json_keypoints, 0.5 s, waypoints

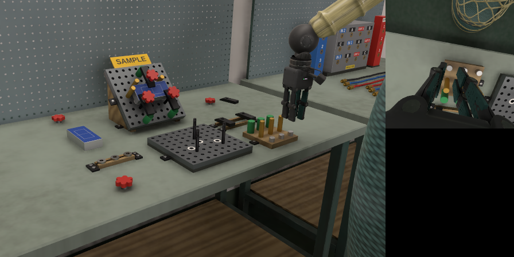R 585 -113 93, 1 0 -100, -5 100 0, 26. Base. Camera -300 753 489, 81 -46 -36, -48 -88 3
{"arm": {"points": [583.4, -112.5, 212.6, 586.2, -135.4, 92.6, 584.0, -89.8, 92.6]}, "base": [0.0, 0.0, 0.000]}

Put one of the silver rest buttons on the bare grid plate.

{"arm": {"points": [585.2, -112.9, 157.1, 588.1, -135.8, 37.1, 585.8, -90.2, 37.1]}}
